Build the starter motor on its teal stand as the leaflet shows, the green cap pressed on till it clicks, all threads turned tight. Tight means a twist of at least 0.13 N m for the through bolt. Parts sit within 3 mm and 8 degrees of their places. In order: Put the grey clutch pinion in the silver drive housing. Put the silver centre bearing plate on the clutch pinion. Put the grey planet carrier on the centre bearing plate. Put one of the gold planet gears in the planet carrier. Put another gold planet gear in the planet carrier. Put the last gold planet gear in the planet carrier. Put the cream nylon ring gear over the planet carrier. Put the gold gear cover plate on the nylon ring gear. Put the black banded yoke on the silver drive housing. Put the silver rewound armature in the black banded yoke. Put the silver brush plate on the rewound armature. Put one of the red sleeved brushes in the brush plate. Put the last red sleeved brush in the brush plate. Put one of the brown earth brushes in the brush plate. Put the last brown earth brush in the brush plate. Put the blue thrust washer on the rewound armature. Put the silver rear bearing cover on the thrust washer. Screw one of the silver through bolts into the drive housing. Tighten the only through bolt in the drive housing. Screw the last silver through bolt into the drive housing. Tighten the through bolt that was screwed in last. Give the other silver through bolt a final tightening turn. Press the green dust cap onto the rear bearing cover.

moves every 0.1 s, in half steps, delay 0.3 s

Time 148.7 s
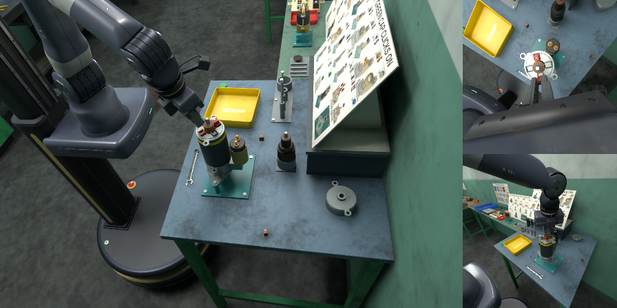C549 R467636395520597515561500421009e396538431

hold
R500502500500504500500
R500506500500514500500
R500508503500516500500
R499508501
R500508500
R500510500
R500510500
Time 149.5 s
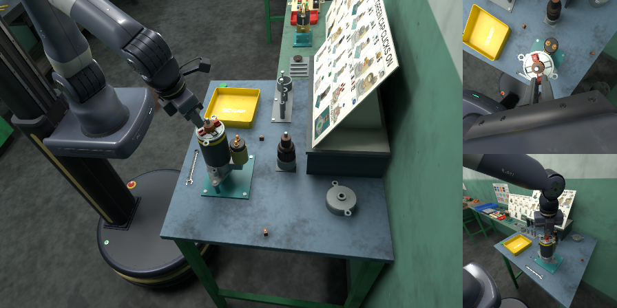C549 R467637395521597514555500417009e396538431

R497510500
R497508500
R500508500
R500508500
R500510500
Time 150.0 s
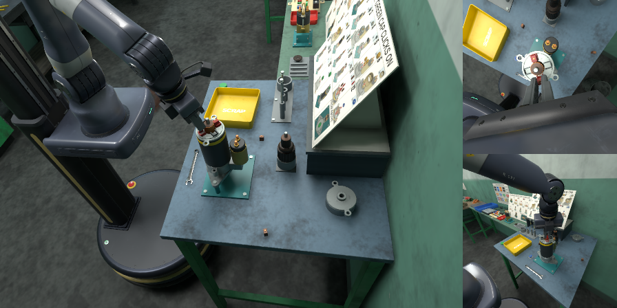C549 R467640395521597514555500416009e397538430

R499510499
R499508499
R500508500
R499508501
R499506501
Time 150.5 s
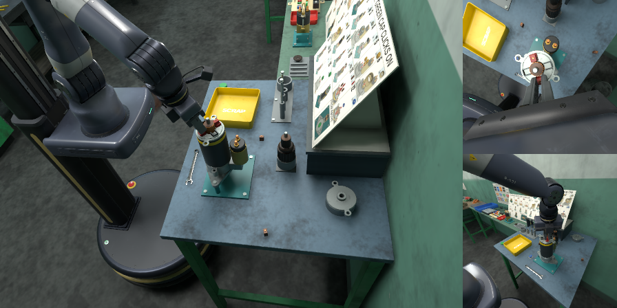C549 R467642395521597514555500416009e398539430

R500500500
hold
hold
R497500500
hold
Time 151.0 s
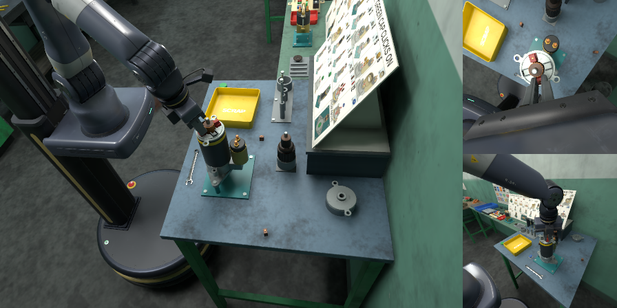C549 R467643395521597513555500416009e398539429

hold
R499500501500500500507
hold
hold
hold
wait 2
